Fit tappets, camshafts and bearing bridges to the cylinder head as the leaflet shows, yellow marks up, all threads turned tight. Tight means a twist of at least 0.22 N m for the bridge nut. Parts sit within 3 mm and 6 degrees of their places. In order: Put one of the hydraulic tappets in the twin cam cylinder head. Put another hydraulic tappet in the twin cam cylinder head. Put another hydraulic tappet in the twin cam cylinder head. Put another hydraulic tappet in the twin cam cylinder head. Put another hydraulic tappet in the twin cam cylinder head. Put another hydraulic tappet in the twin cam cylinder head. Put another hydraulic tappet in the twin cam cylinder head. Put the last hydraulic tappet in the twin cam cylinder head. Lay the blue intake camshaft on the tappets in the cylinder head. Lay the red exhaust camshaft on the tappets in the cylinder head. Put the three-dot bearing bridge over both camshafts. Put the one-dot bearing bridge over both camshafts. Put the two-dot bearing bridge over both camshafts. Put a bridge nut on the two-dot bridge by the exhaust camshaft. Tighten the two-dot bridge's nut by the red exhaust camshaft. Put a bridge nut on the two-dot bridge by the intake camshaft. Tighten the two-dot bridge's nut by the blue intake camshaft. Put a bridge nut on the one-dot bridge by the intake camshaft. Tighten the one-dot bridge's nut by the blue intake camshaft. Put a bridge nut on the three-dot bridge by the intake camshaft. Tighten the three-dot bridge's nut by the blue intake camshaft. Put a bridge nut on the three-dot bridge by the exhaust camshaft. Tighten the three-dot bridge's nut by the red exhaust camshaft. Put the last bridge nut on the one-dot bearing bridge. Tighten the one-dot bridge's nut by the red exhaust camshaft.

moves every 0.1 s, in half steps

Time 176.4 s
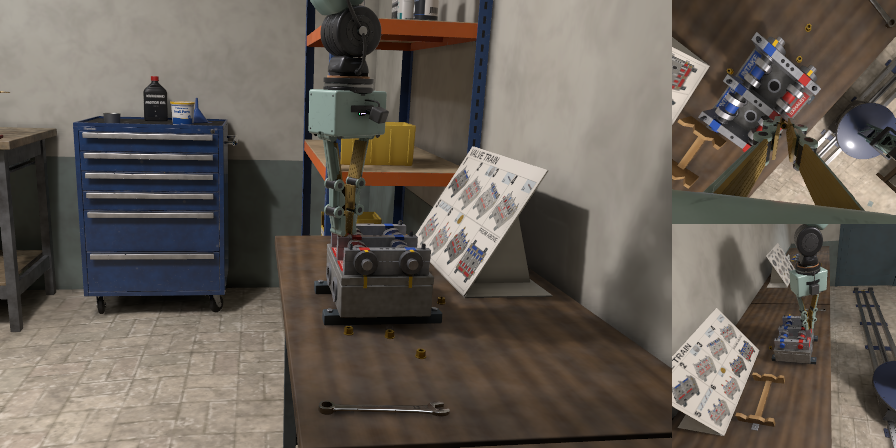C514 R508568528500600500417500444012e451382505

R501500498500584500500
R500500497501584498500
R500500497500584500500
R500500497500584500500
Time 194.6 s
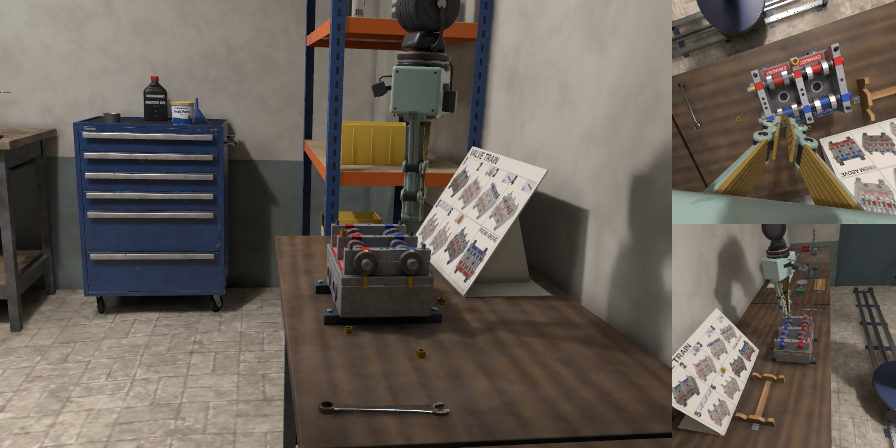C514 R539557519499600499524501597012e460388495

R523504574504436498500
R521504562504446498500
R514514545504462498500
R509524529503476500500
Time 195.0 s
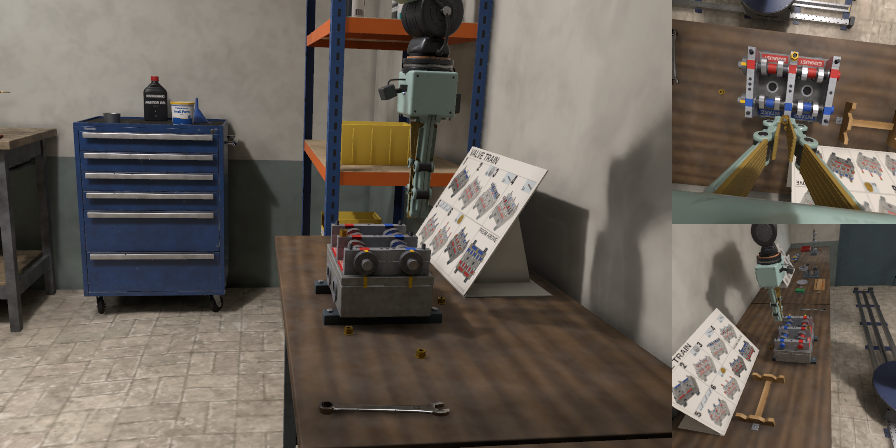C514 R543559531499600499489501599012e462393502

R505528514501488498500
R502526504501494498500
R500516500
R500508500
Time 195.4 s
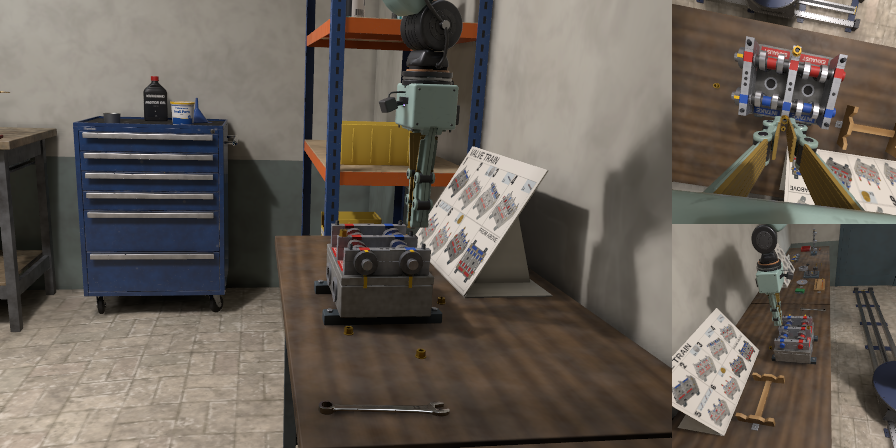C514 R543564532500600500485500599012e464396504

hold
R500502500
hold
hold
R500504500
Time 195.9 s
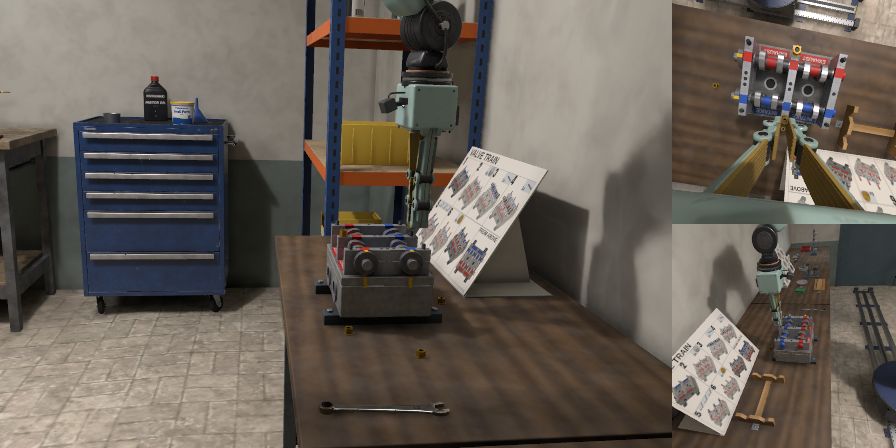C514 R543564532500600500485500599012e464396504

R502508501
R502512501
R500512500
R500510500
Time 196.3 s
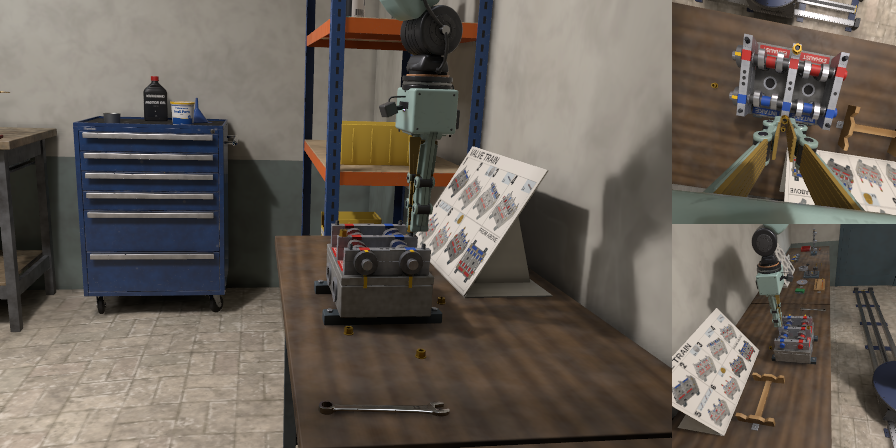C514 R544566532500600500485500599012e465398504

R500508500501506498500
R500504497501534498500
R502504494500564500500
R500504493500578500500
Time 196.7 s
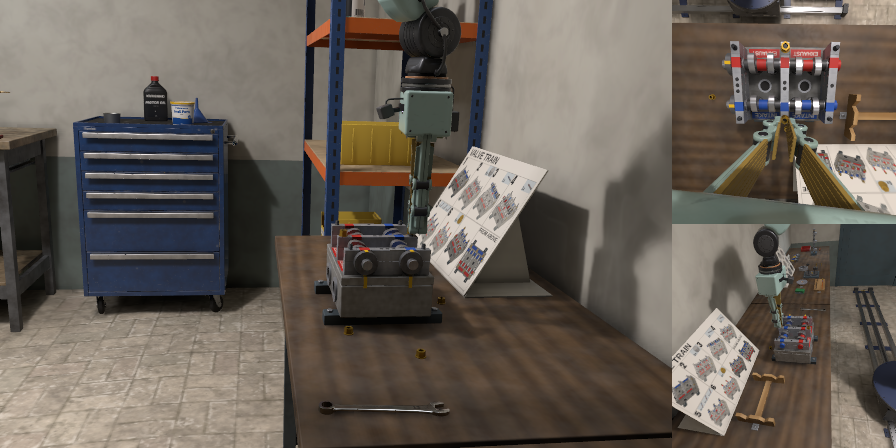C514 R543567531500600500508500600012e465398504

R499504492500580500500
R497504493500580500500
R497504493499580502500
R496504495499580502500
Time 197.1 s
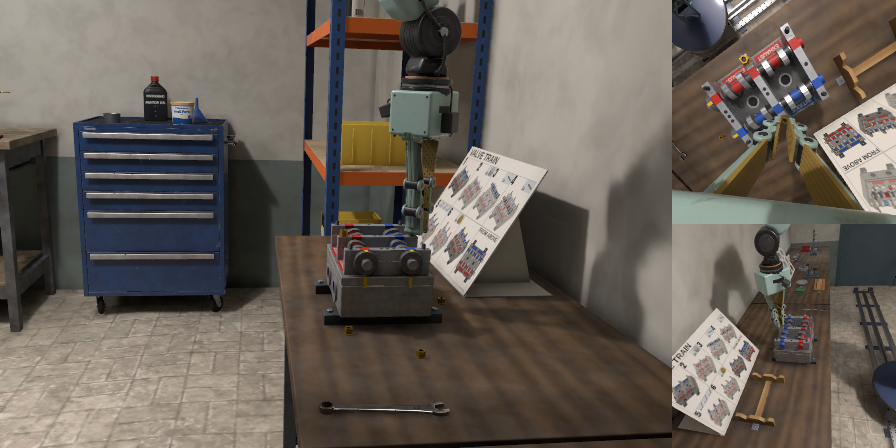C514 R543567530500600501556499583012e465397503

R495502494498580499500
R494502495498580499500
R494502498499580502500
R494502498500580503500
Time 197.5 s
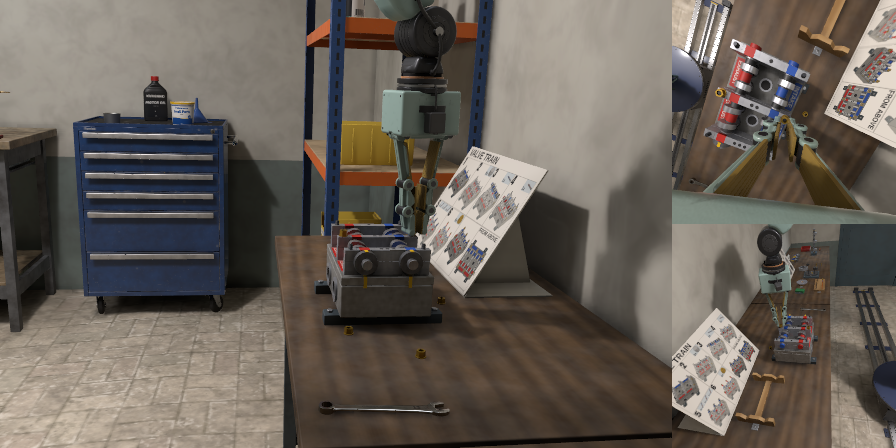C514 R542567529501600500595499531012e464396503

R494502498500580503500
R493502500500580500500
R493502500500580500500
R493502503500580500500
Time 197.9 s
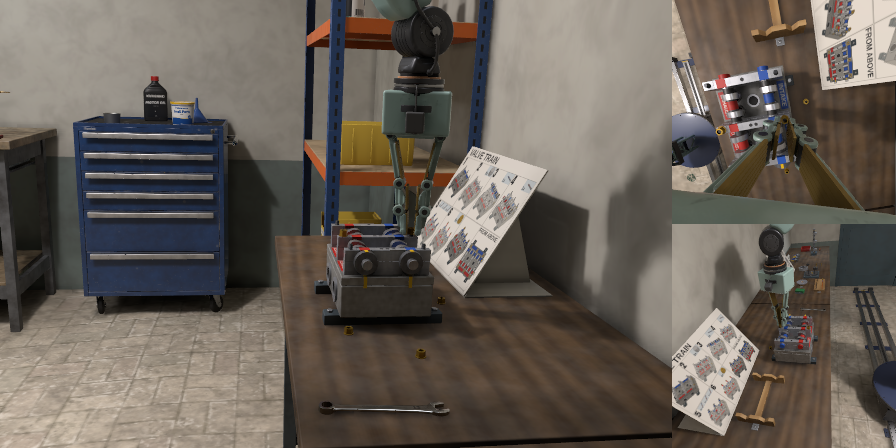C514 R540567529501600500596499472012e464395503

R493502503500580503500
R495502504500580503500
R495502504502580501500
R495502506502580501500
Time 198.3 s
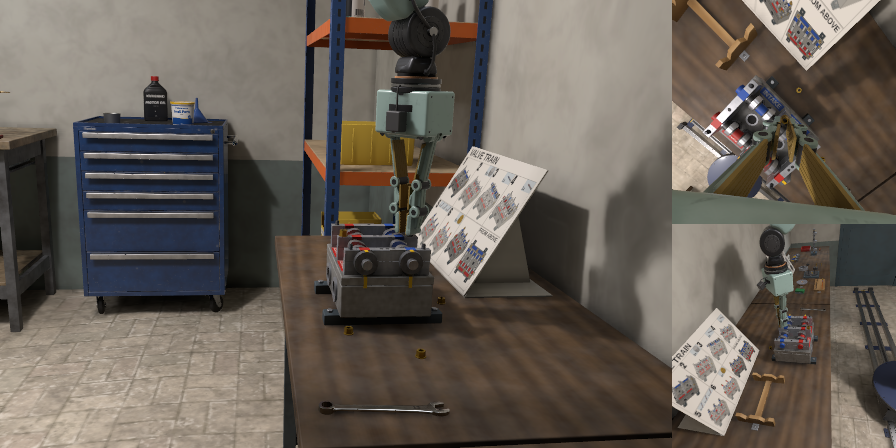C514 R539567529501600500570499429012e463395503

R495502506502580501500
R498502506502580501500
R498502506502578501500
R500502507502578501500
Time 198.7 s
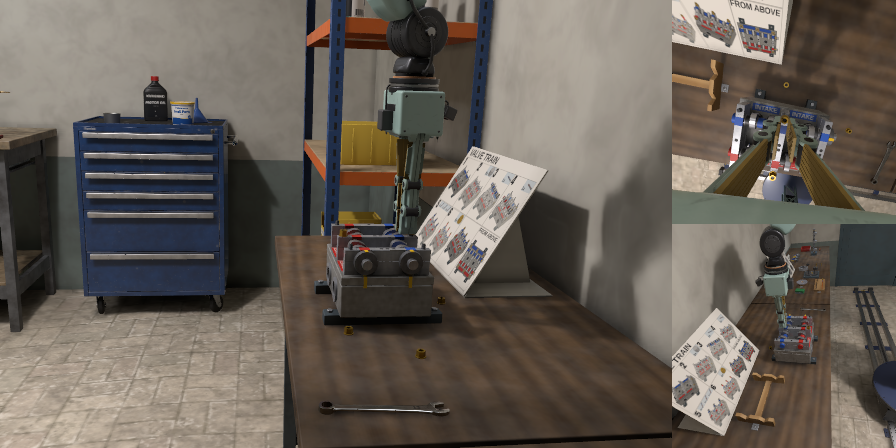C514 R538567531501600499518499402012e463395504

R500502507502580501500
R503502507503580500500
R503502507503580500500
R503502507502578501500
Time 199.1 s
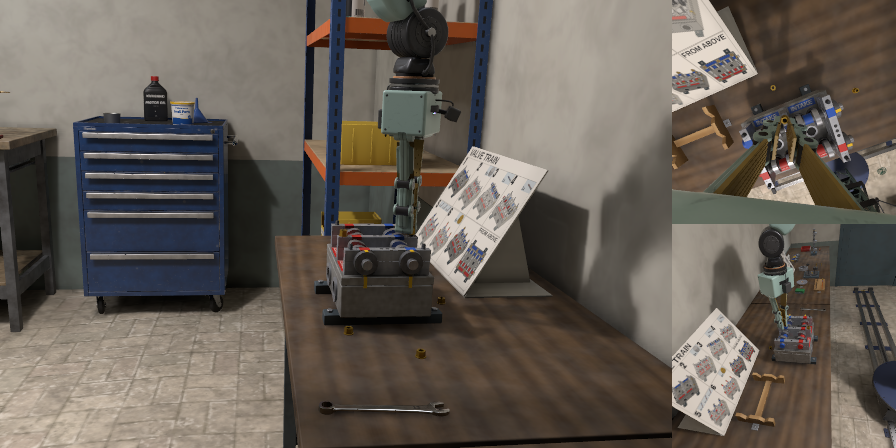C514 R538567533501600500454500411012e463396505

R504502505502578501500
R504502505501580498500
R506502505501580498500
R506502505501580498500
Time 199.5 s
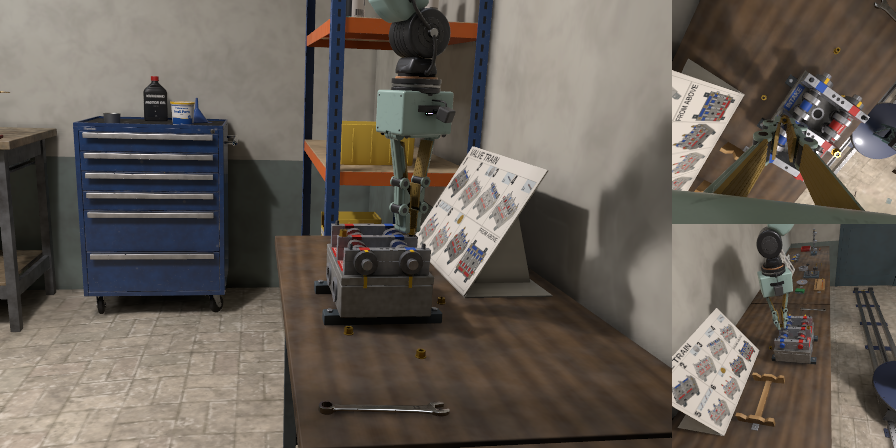C514 R539567534500600499416500446012e463397506

R506502502503578500500
R507502500501578498500
R507502500500580500500
R507502500500580500500
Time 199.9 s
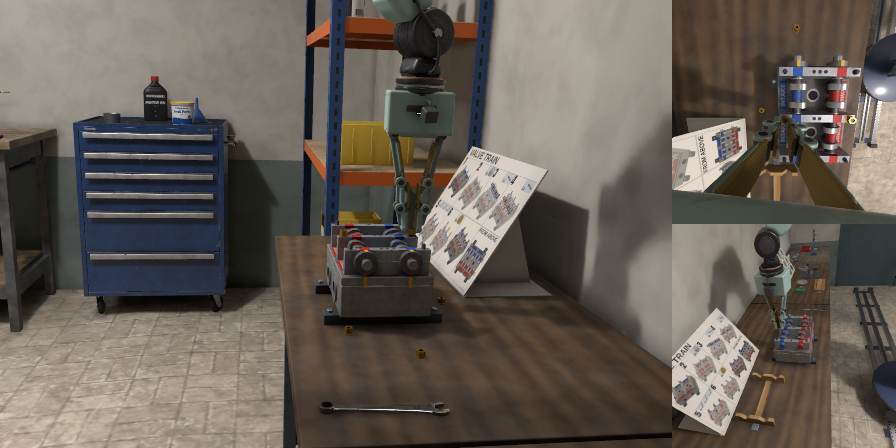C514 R541567534500600500400500509012e464398506

R507502497501580498500
R507502497501580498500
R507502497501578498500
R506502495500578500500
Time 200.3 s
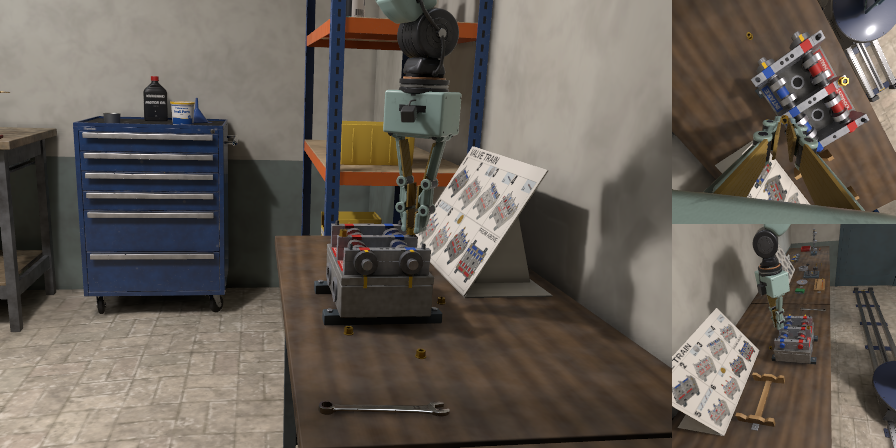C514 R542567533500600500422500563012e465398505

R506502495500574500500
R502502497500546500500
R501502498500516497500
hold
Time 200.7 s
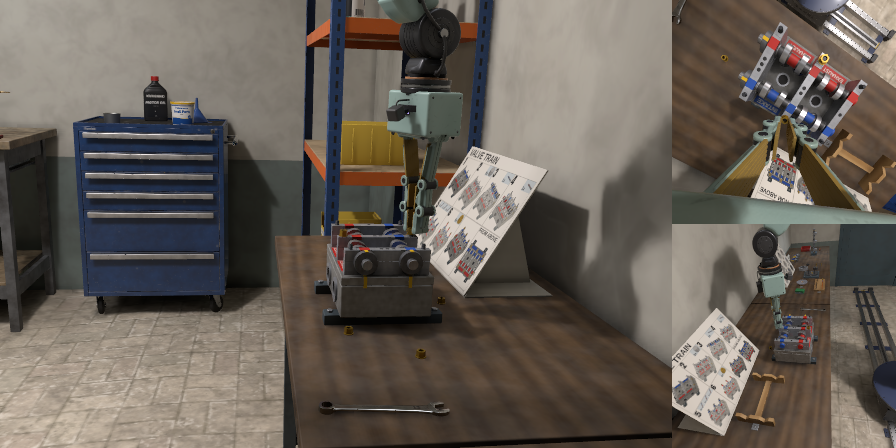C514 R543567533500600500448500586012e465398505

R502502501500500500500
hold
hold
R500502500500500500510
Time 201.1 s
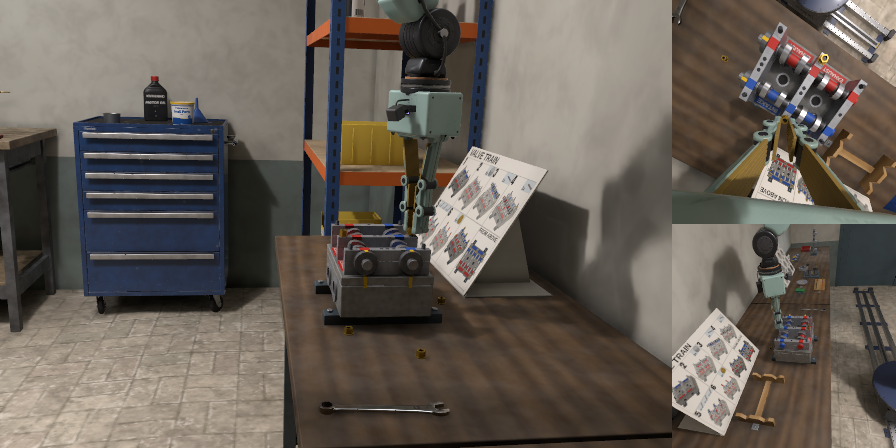C514 R543567533500600500449500586012e465398505

R500502500500500500508
hold
hold
R500498500500496500500
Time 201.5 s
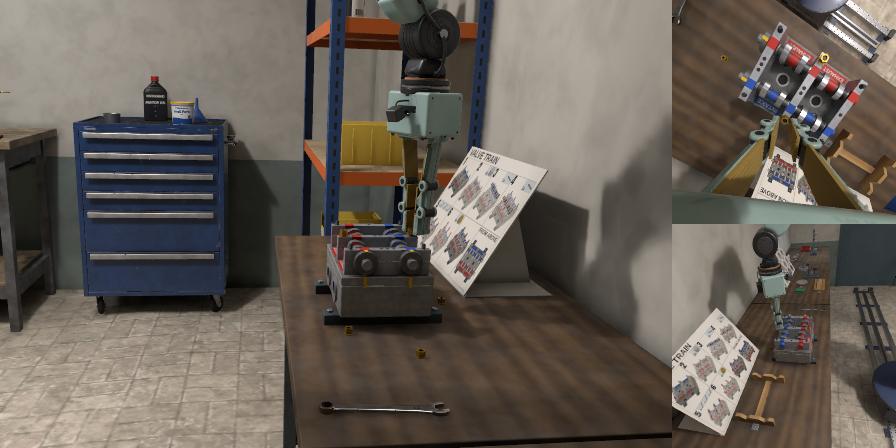C514 R543567533500600500449500586021e465398505

R491498496500484500500
R483500490500468500500
R487500491500446500500
R495500496500428500500
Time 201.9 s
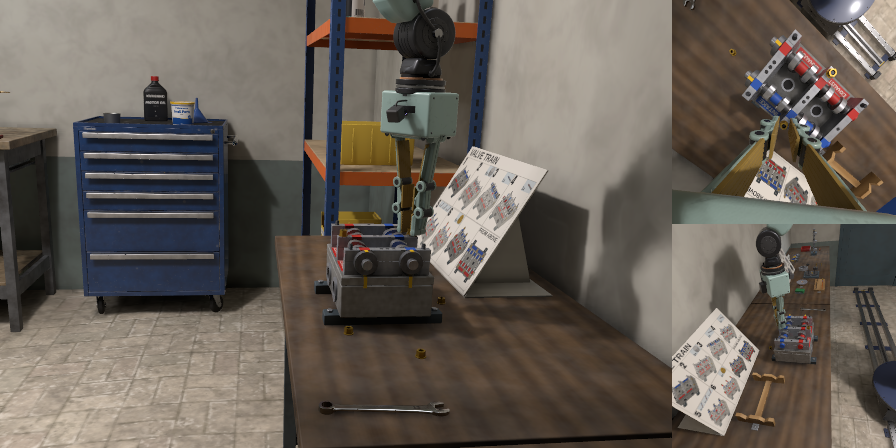C514 R541567531500600500430500572021e464397504

R500500500500420500500
R500498500500418500500
R500498500500418500500
R500500500500420500500
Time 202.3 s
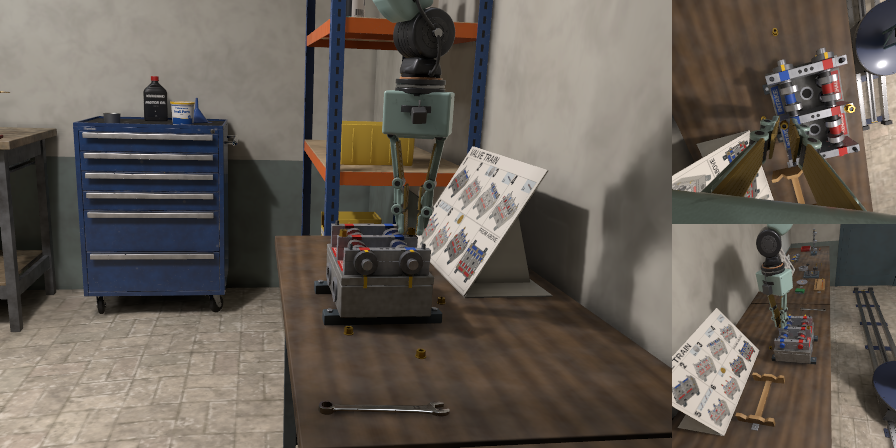C514 R541567531500600500402500520020e464397504

R500500500500420500500
R500500500500420500500
R500500500500418500500
R500500500500418500500
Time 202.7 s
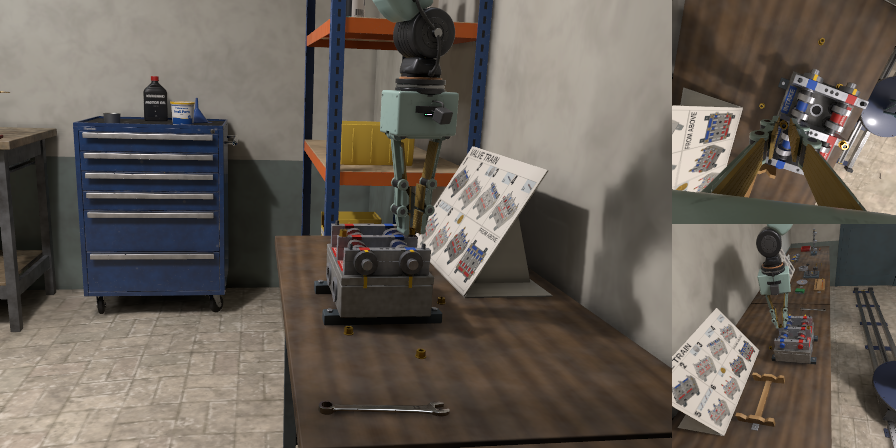C514 R541567531500600500408500461020e464397504

R500500500500420500500
R500500500500420500500
R500500500500418500500
R500500500498418499500
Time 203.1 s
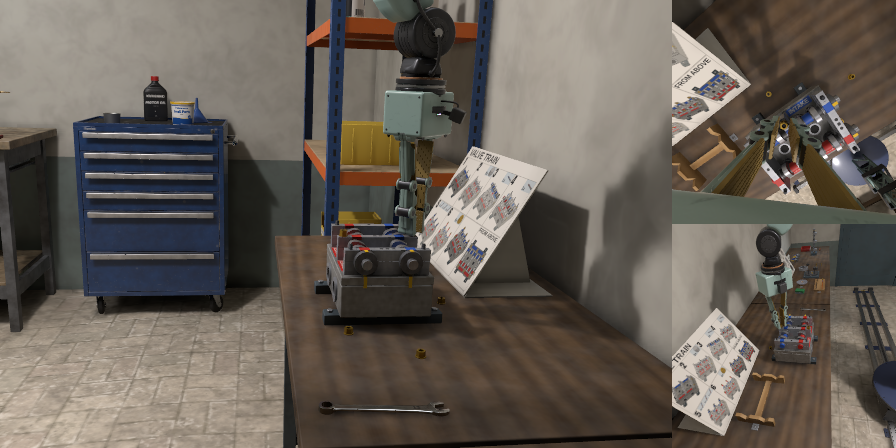C514 R541567531500600500447500415020e464397504

R500500500498420499500
R500500500500420500500
R500500500500418500500
R500500500500418500500
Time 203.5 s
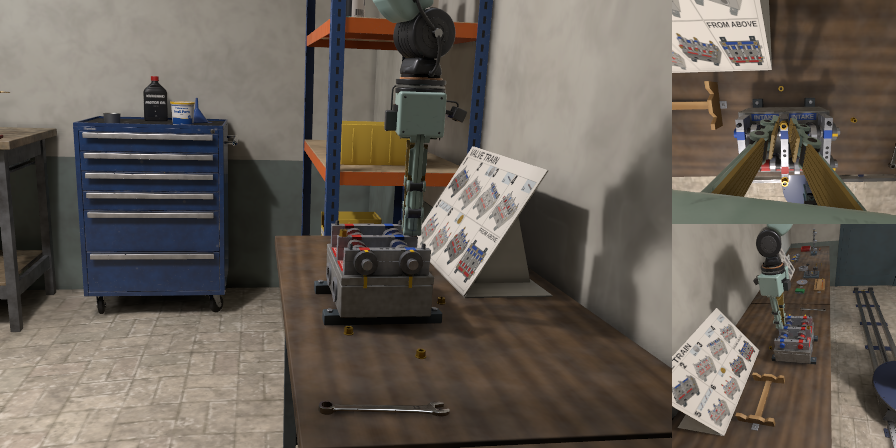C514 R541567531500600500496500400021e464397504

R500500500500420500500
R500502500500420500500
R500500500500418500500
R500498500500418500500
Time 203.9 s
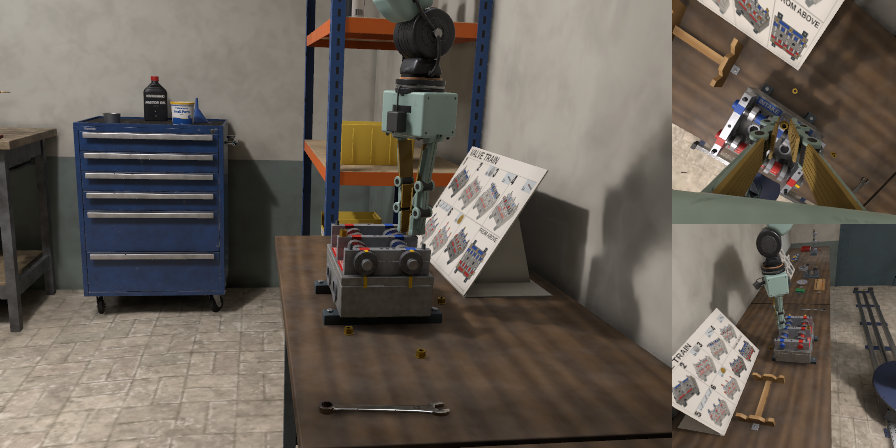C514 R541567531500600500554500416021e464397504

R500500500500420500500
R500500500500420500500
R500500500500418500500
R500500500500418500500
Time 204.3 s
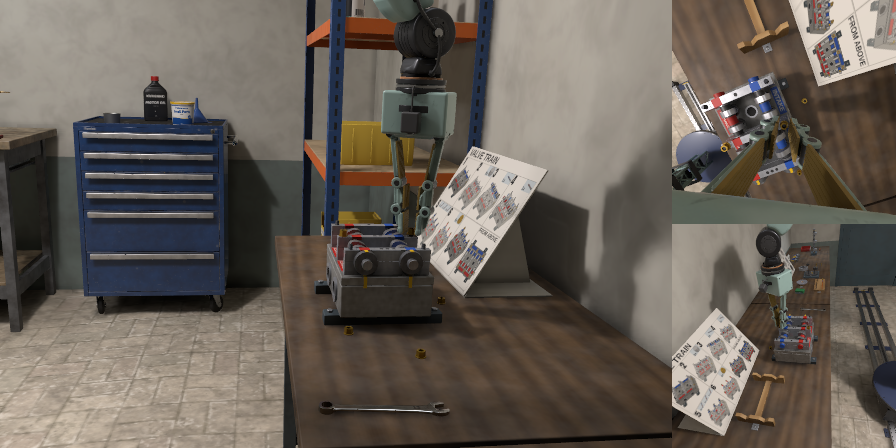C514 R541567531500600500595500468020e464397504

R500500500500420500500
R500500500500420500500
R500500500500420500500
R500500500501418498500
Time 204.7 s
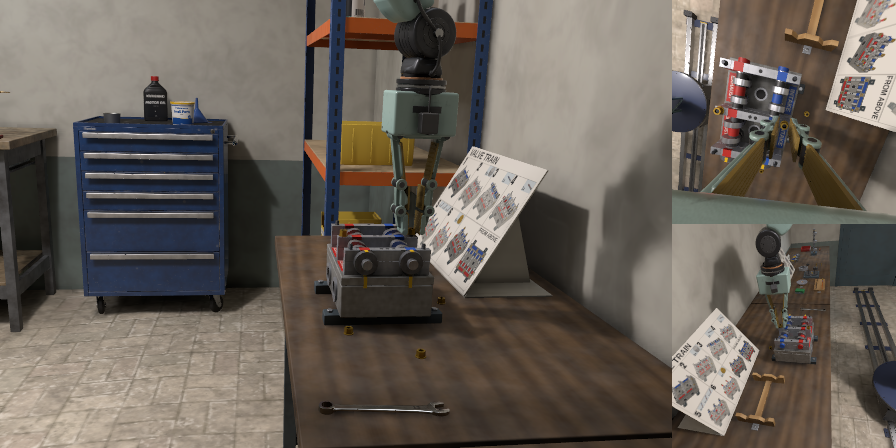C514 R541567531500600500596500527020e464397504

R502500501501418498500
R500500500500420500500
R500500500498420499500
R500500500498428499500
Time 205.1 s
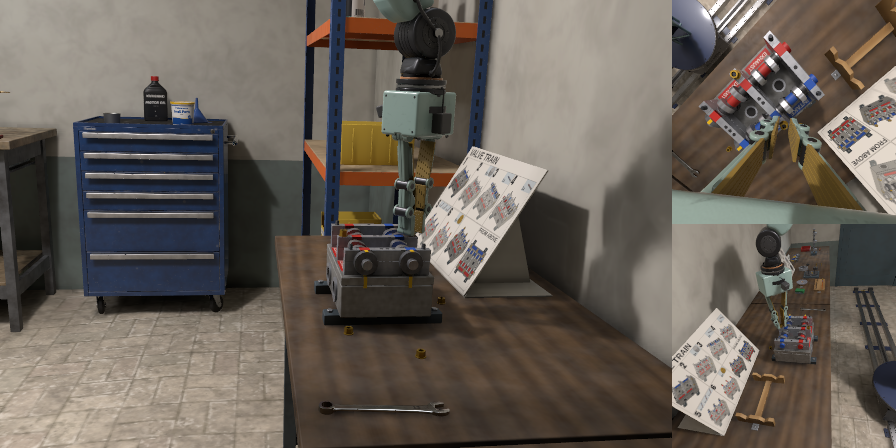C514 R541567531500600500564500577020e464397504

R500498500500458500500
hold
hold
R500500500500502500480
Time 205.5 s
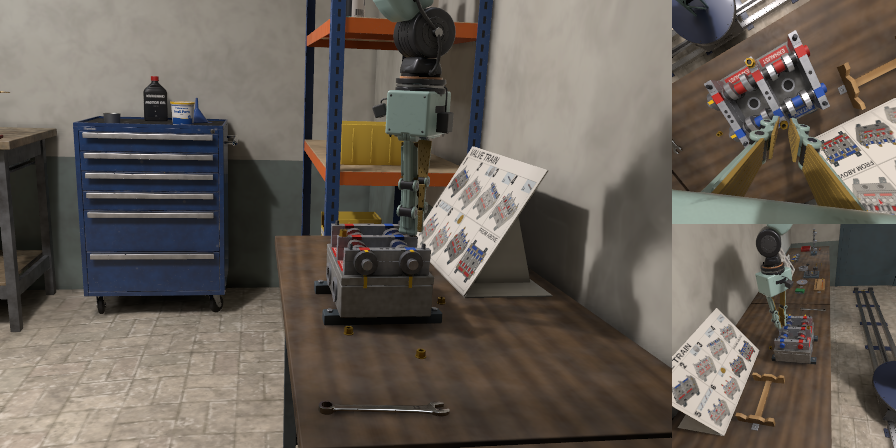C514 R541567531500600500548500588021e464397504

hold
hold
hold
hold
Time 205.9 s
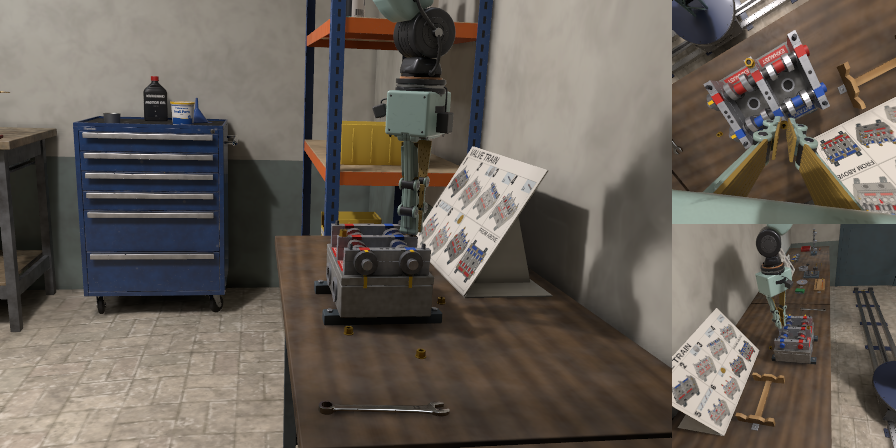C514 R541567531500600500549500587012e464397504

hold
R500500500500510500500
R500500500500540500500
R500500500500570500500
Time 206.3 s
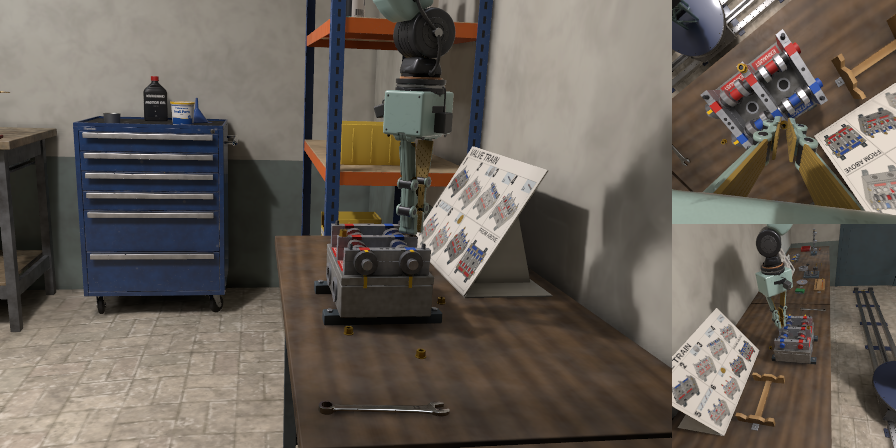C514 R541567531500600500559500581012e464397504

R500500500500582500500
R500500500500582500500
R500500500500582500500
R500500500500584500500
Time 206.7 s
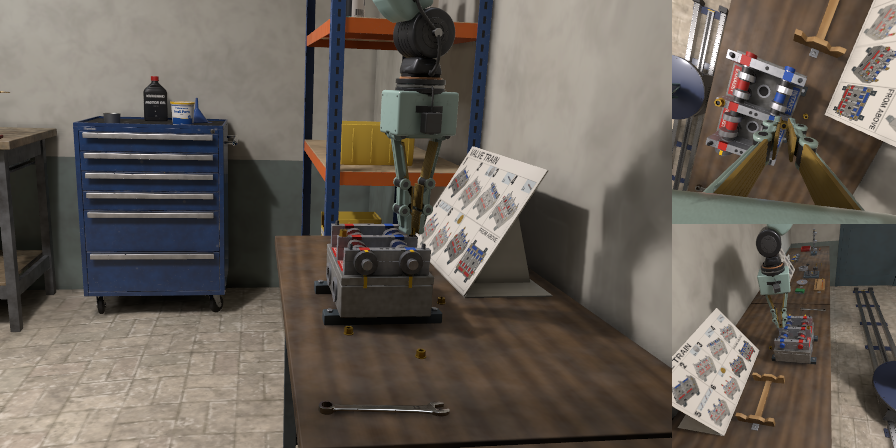C514 R541567531500600500595500532012e464397504

R500500500500584500500
R500500500500584500500
R500500500500584500500
R500500500500584500500
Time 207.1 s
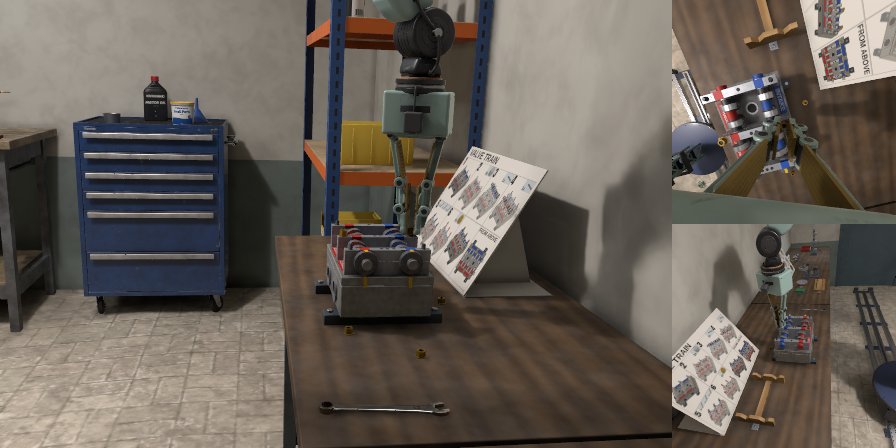C514 R541567531500600500593500463012e464397504

R500500500500582500500
R500500500500582500500
R500500500500584500500
R500500500500584500500
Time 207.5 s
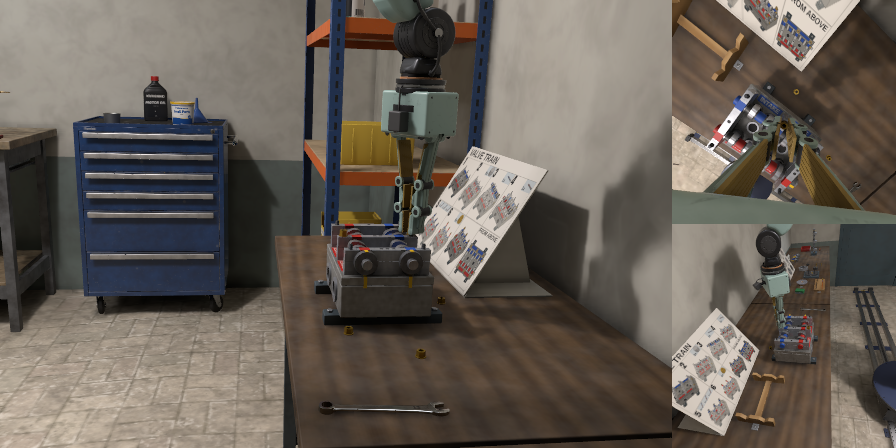C514 R541567531500600500561500421012e464397504

R500500500500582500500
R500500500500584500500
R500500500500584500500
R500500500500584500500
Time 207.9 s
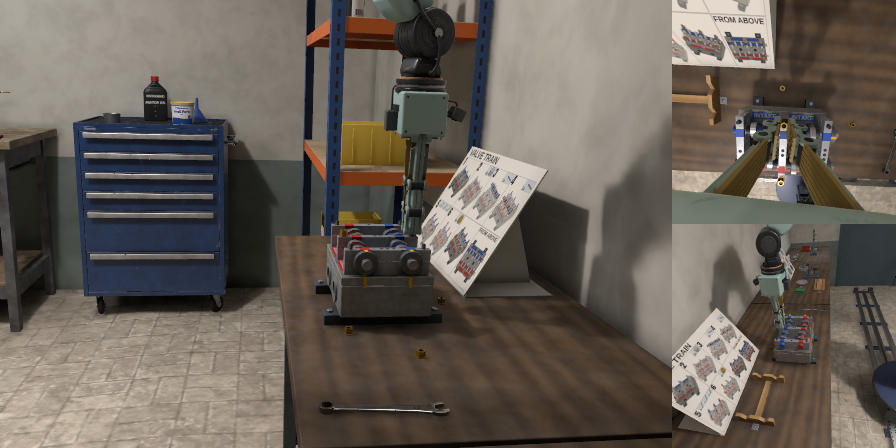C514 R541567531500600500496500400012e464397504

R500500500500584500500
R500500500501584498500
R500500500500582500500
R500500500500582500500
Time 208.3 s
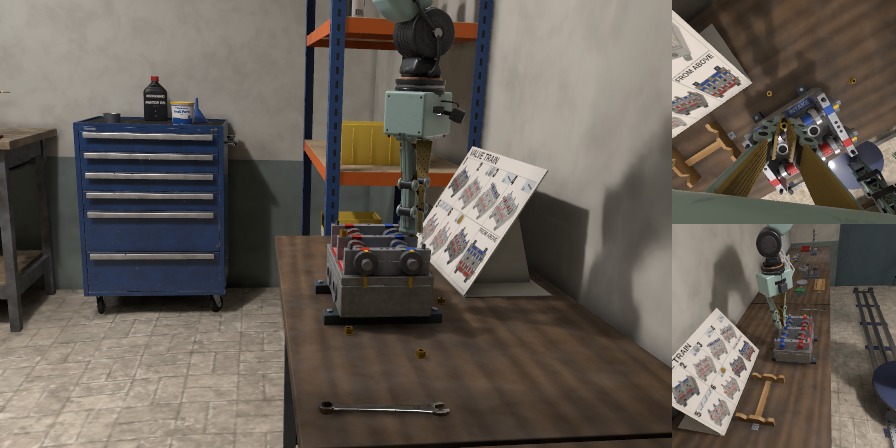C514 R541567531500600500439500421012e464397504

R500500500500584500500
R500500500501584498500
R500500500500584500500
R500500500500584500500
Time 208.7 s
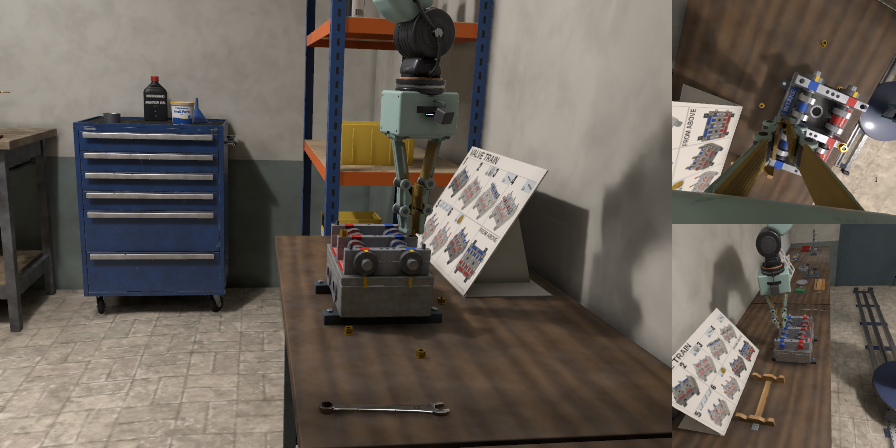C514 R541567531500600499404500472012e464397504

R500500500500584500500
R500500500501582498500
R500500500500582500500
R500500500500584500500
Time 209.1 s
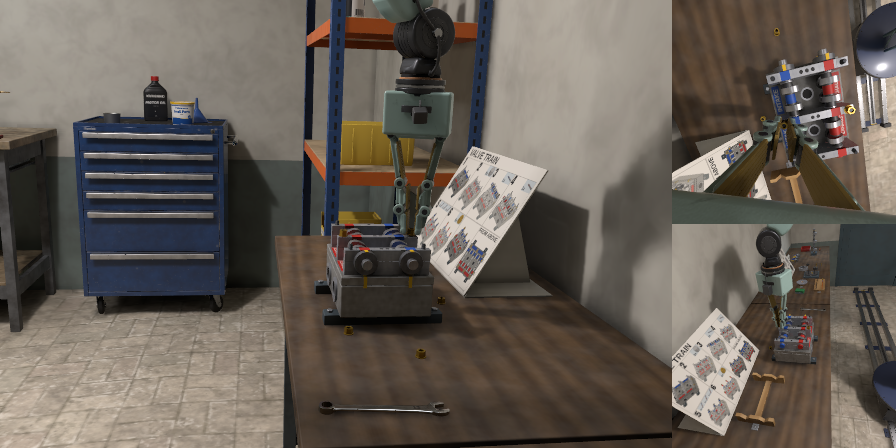C514 R541567531500600500405500532012e464397504

R500500500500584500500
R500500500501584498500
R500500500500584500500
R500500500500568500500
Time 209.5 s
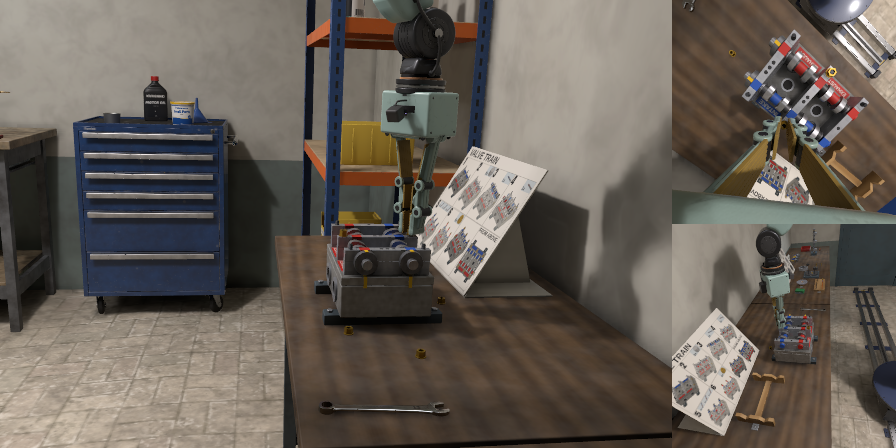C514 R541567531500600500441500581012e464397504

R500500500500534500500
hold
hold
R500500500500500500510
R500500500500500500508
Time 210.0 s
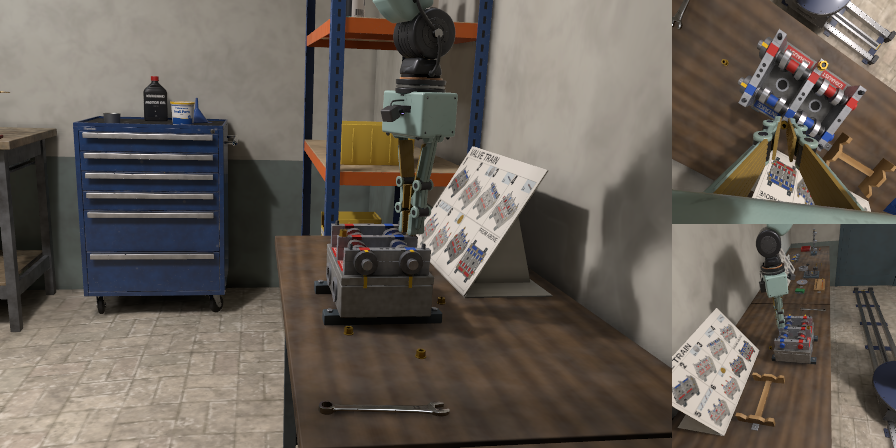C514 R541567531500600500448500586012e464397504

hold
hold
R500500500500496500500
R500500500500470500500
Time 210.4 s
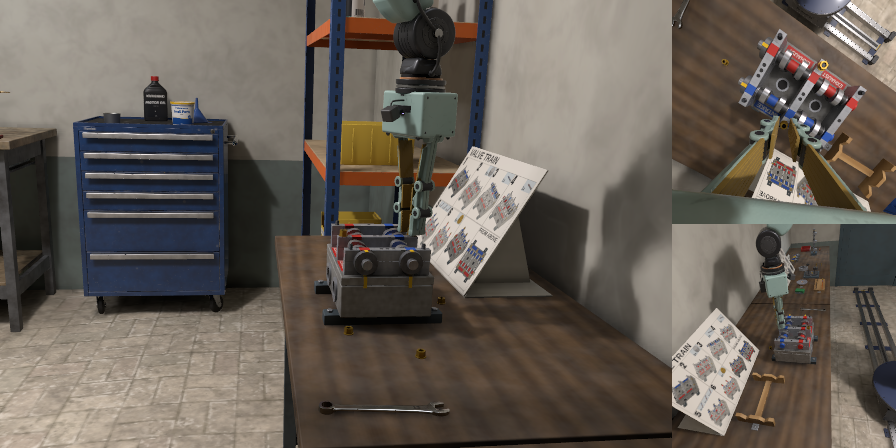C514 R541567531500600500448500585020e464397504

R500500500500438500500
R500500500500420500500
R500500500500416500500
R500500500500416500500
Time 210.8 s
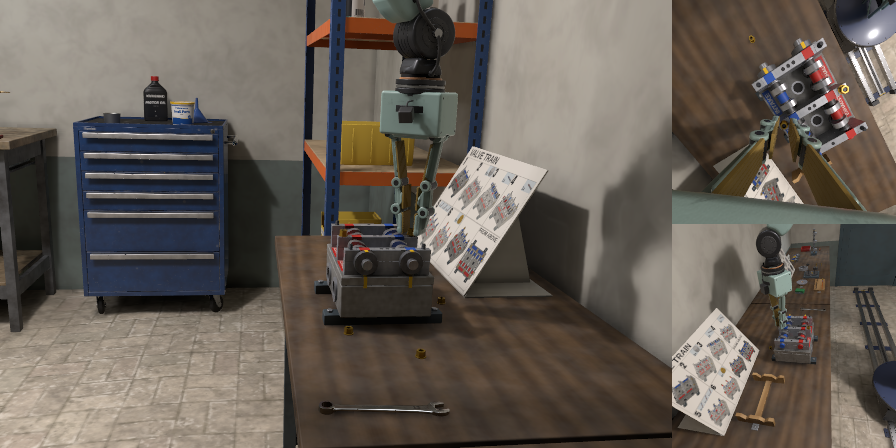C514 R541567531500600500416500554020e464397504

R500500500500416500500
R500500500500416500500
R500500500500416500500
R500500500500416500500
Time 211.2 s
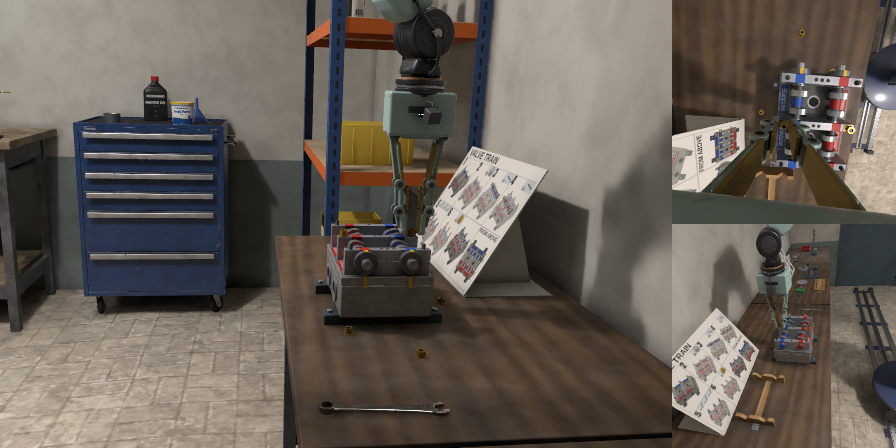C514 R541567531501600500401500487020e464397504

R500500500500418500500
R500500500500418500500
R500500500500416500500
R500500500500416500500
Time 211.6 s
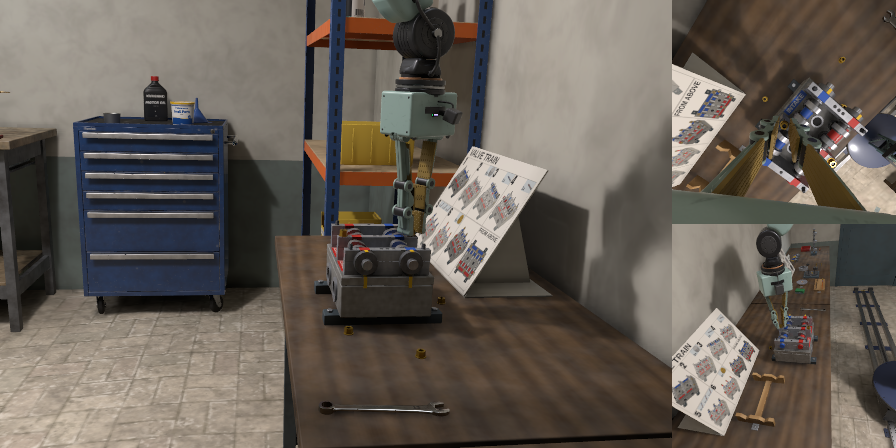C514 R541567531501600500422501438020e464397504

R500500500500416500500
R500500500500416500500
R500500500500418500500
R500500500500418500500
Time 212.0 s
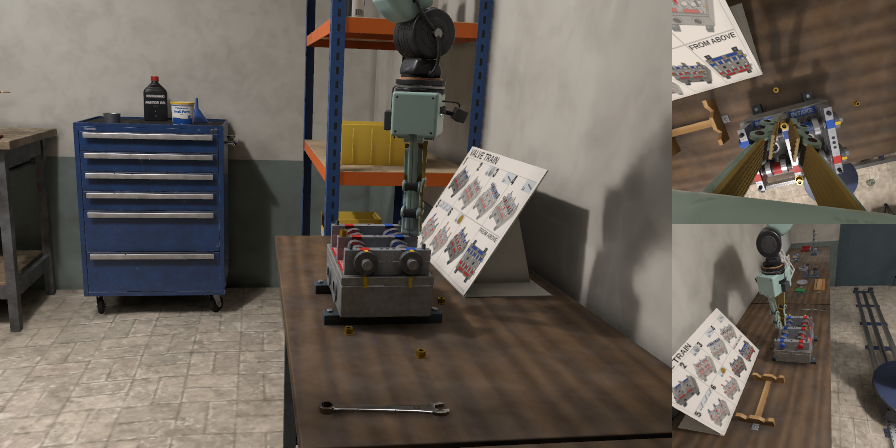C514 R541567531500600500480501402020e464397504

R500500500500416500500
R500500500500416500500
R500500500498416499500
R500500500498418499500
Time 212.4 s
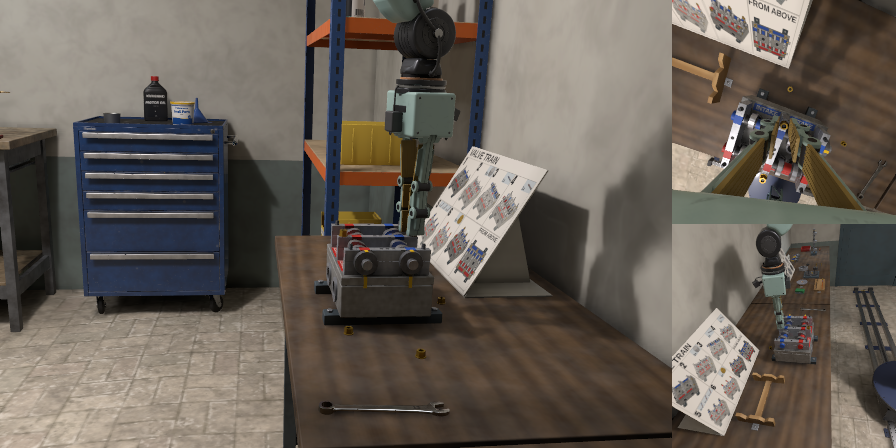C514 R541567531500600500541500409020e464397504

R500500500500416500500
R500500500500416500500
R500500500500416500500
R500500500500418500500
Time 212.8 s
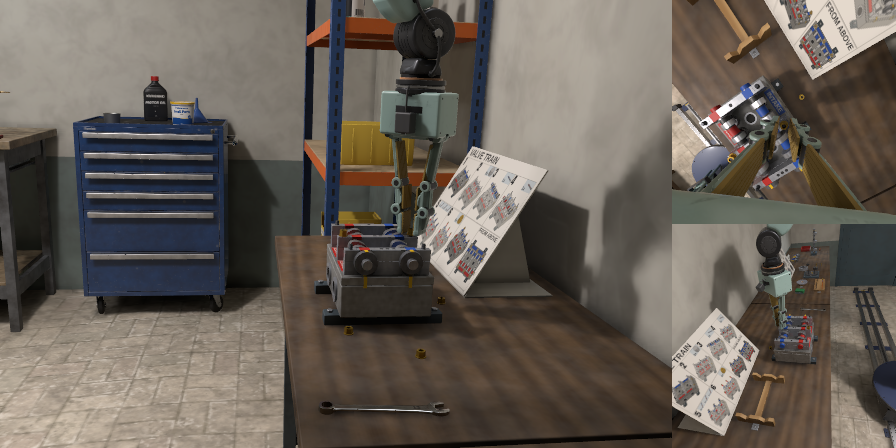C514 R541567531500600500586500449020e464397504

R501500498500418500500
R500500500500418500500
R500500500500416500500
R500500500500416500500
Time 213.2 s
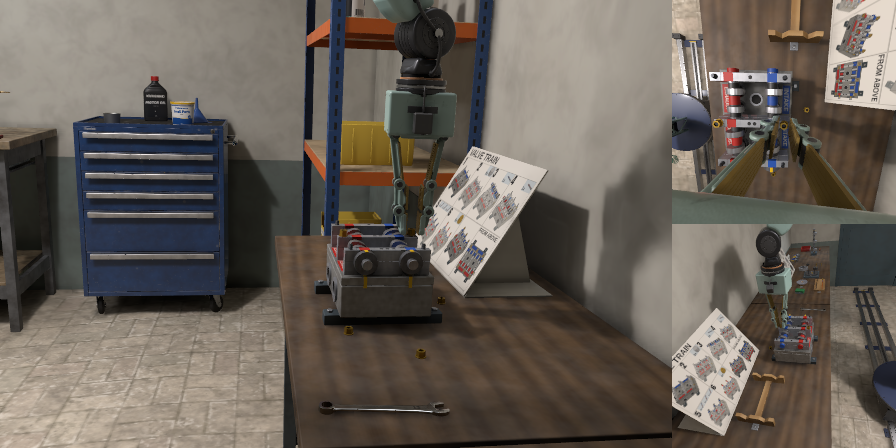C514 R541567531500600500600500508020e464397504

R500500500500416500500
R500500500500416500500
R500500500500416500500
R500500500500418500500
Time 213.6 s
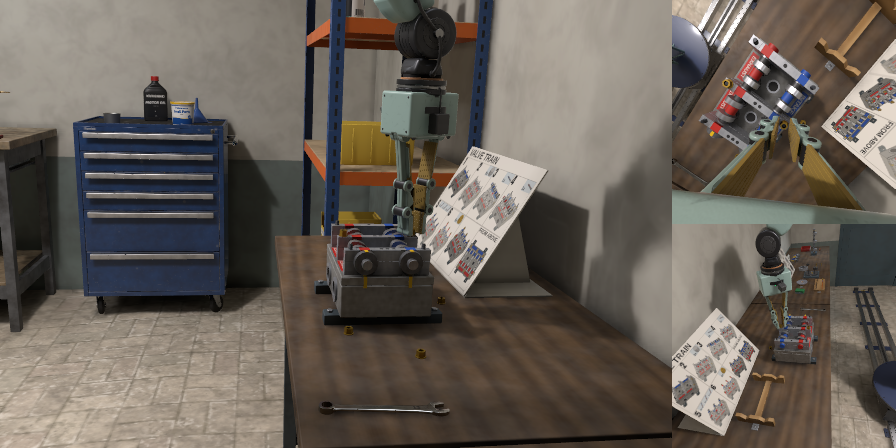C514 R541567531500600500576500565020e464397504

R500500500501426498500
R500500500501454498500
hold
hold
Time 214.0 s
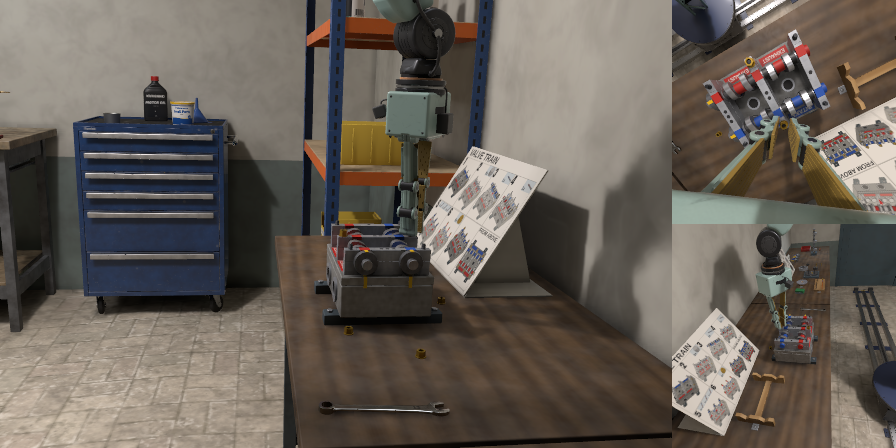C514 R541567531500600500548499588020e464397504

R500500500500502500480
hold
hold
hold
